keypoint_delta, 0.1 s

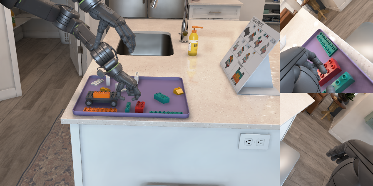R -68 249 892, 0 100 0, 99 0 -15, 81, tips 13 -10 103, 18 89 104, 3 90 105, -11 90 102, -24 88 86. L -37 543 1183, 0 100 0, -99 0 10, 13, tips 14 -21 91, 15 -58 91, 5 -36 62, -9 -34 55, -18 -33 50. Base. Camera 588, 0 40 92, 100 -1 0

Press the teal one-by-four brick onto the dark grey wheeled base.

R500500500 L500502500501501500501501501t500500499m500500500r500500500l500500500 B500500500
